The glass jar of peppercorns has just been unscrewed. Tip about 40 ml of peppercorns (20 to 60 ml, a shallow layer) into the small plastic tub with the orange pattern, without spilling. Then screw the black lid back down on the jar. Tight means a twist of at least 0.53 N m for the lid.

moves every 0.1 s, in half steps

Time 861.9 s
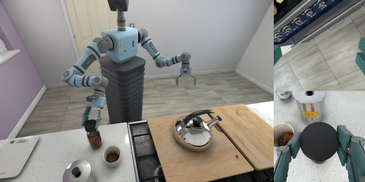C538 R441632356482568429403500524059e397603423 L602642462511591460410526534120e557619520

R497500490502500500500
R497500490504500497500
R499502492510500497500
R499504494516500496500
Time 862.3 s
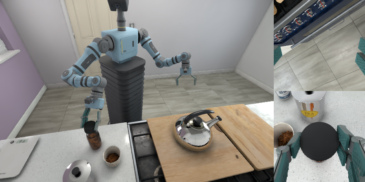C538 R440633354484573433403500524059e398602421 L602642462511591460410526534120e557619520

R499504496516500496500
R500504498516500496500
R500506500516500496500
R500508502514500498500
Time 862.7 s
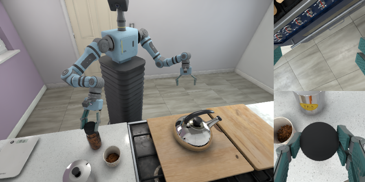C538 R440634354486581442403500524059e399600419 L602642462511591460410526534120e557619520

R500512502508498499500
R501516504
R501516504
R501516504
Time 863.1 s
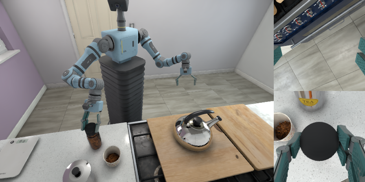C538 R440638354487582444403500523059e399601420 L602642462511591460410526534120e557619520

R500514502
R500510502
hold
R500502500
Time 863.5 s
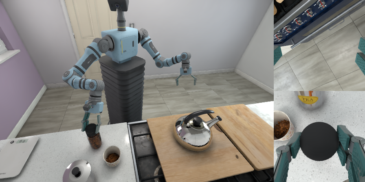C538 R440640354487582444403500523059e399602420 L602642462511591460410526534120e557619520

hold
hold
hold
hold
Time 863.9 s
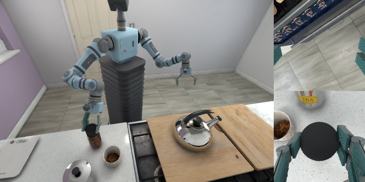C538 R440640354487582444403500523059e399602420 L602642462511591460410526534120e557619520

R500500500500500500533
L500500500500498502500
R500500502500500500538 L500500500498494502500
R501500506498500500500 L500498500499490504500
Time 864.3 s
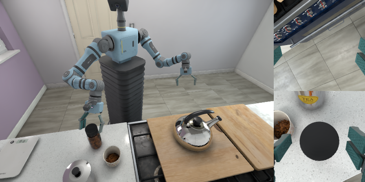C538 R440640355487582444403500523100e399602420 L602642462511591460408525531120e557619521

R501504508494500501500 L500498502499488506500
R503512508486500504500 L500500502499484506500
R503520508480502505500 L500500500497484507500
R503526504473502506500 L500500500497484507500
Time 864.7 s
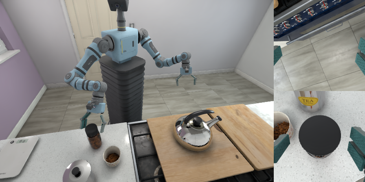C538 R441643356484574435403500524100e399607424 L602642462511591460404520520120e557619521

R500530500467500507500 L500500502499484506500
R500532498463500507500 L498500500499482508500
R497532496463502507500 L498500500497482508500
R495532497463502509500 L500500500497484507500
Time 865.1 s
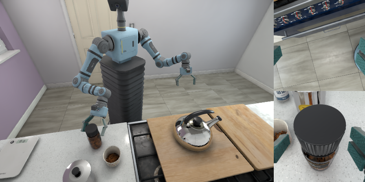C538 R441649355481557420403501524100e403621436 L602642462511591460401515508120e557619521

R494534499461502510500 L502500500499484506500
R494532501461502510500 L500500500499484506500
R496532499461502512488 L500500500497484508500
R500536498465500511500 L500500500497484508500
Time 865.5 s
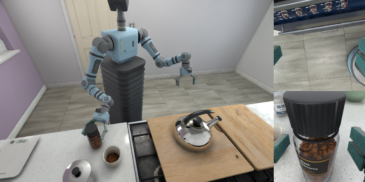C538 R439657354475527407403501526096e410632449 L602642462511591460401509494120e557619520

R504538497471498508500 L500498502499484506500
R503536493479498505500 L500500500499484506500
R503532492488496504500 L500500500499486506500
R503524492 L500500500499490504500
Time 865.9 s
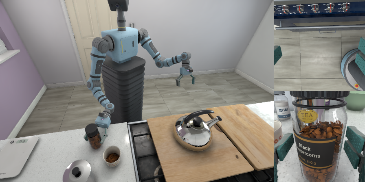C538 R440665353476512404403500524088e418636452 L602642462511591461402504482120e557619520

R499514492 L500500500498494502500
R497508496500500500500
R500502498 L498498502500498500500
R500500500
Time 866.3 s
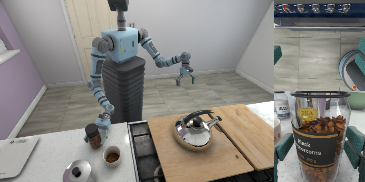C538 R440666352476512404403500524088e420636452 L602642462511591460402503480120e557619521

L500500500
R500500500500500500460
R500500500500500500460
R500500500500500500460
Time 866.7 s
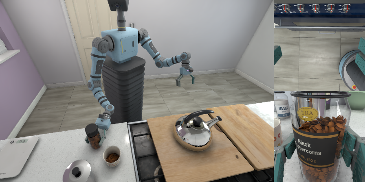C538 R440666352476512404403500524066e420636452 L602642462511591460402503480120e557619521

R498500500500500500460
R500500500500500500490
R500500500500500500490
R500500500500500500490
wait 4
R500496500
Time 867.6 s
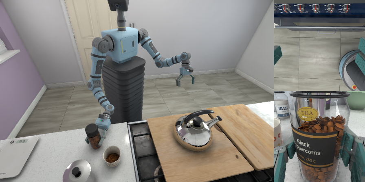C538 R440666352476512404403500524066e420636452 L602642462511591460402503480120e557619520

R500490500
R500482500
R500476500
R498470500
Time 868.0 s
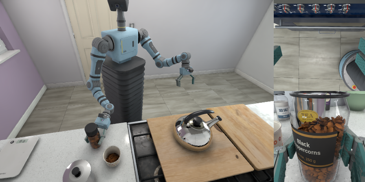C538 R440664352476513404403500524066e418635452 L602642462511591460402503480120e557619520

R500466502
R500468502
R500472500
R500480500
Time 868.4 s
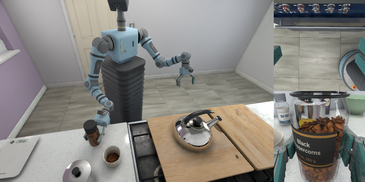C538 R440657352476513404403500524066e415634451 L602642462511591460402503480120e557619520

R500488502
hold
hold
hold
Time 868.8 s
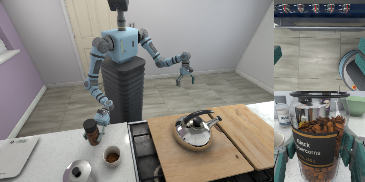C538 R440656352476512404403500524066e414634451 L602642462511591460402503480120e557619520

R505498503498496500500 L498498498500502502500
R509496505498492500500 L493496495499502504497
R515496506496484503500 L486494490499502504500
R522496509495478505500 L482490486499504506495
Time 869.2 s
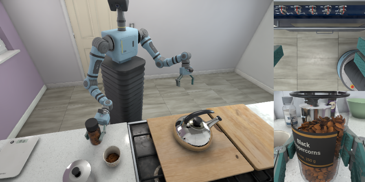C538 R442655352483511402402499517066e413634452 L601641460509591460402501481117e557619519

R526494512495472505500 L477488481497506508500
R531492516495468505500 L477486479497506510500
R533492518493466507500 L475486479497506510500
R535490517493466509500 L475488477497508510497
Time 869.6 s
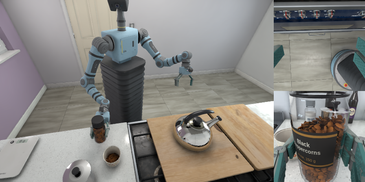C538 R449654356508505400401494491066e406632455 L595638455499591458401493486113e557616516

R537488517495466509500 L475486477497508510500
R539488517495466509500 L475486479497506510500
R540486514493466509500 L475486479497506508500
R543486516495466509500 L475486479497506508497
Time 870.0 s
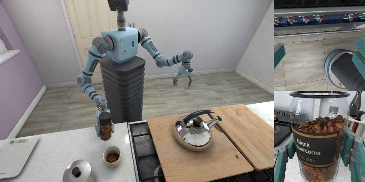C538 R458652359533503406407486467066e401629455 L589635450491590457401486491110e557614511

R547484518495466511500 L475486477497506510500
R551486517495466511500 L475486477497506510500
R555486518497466510500 L475486477497508510500
R557486520500466512500 L475486477497508510497
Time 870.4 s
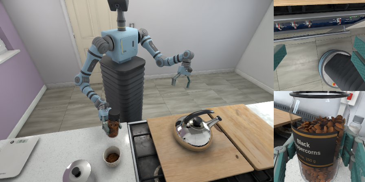C538 R469649363555505417419478445066e398626452 L583632444481588457403478497107e556611507

R560486522502466512500 L475486479497506510500
R562484523502466512500 L475486479497506510500
R562484525502466514500 L475486479497506510500
R567484529502466514500 L475484477495506511497
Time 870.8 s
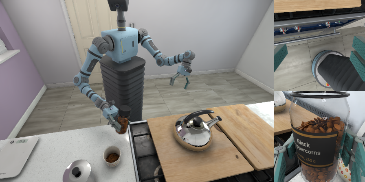C538 R483647368573512433438472427066e398624447 L577629439472586456405470502104e556607504

R567482529502468512500 L477484479495506509500
R563484529504472514500 L477488479497506508500
R561486534505472518500 L475486477497506510500
R562486536503472518500 L475486479497506510497
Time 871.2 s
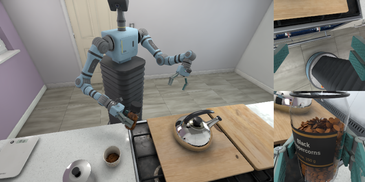C538 R497645374584524451459467415066e403626443 L572627434464583456407463507101e555604500

R562484538503472518500 L475486479497508510500
R562484540503474518500 L475486479497508510500
R558486540503474518500 L477484479497506508500
R559490542503474520500 L475484479497506508497
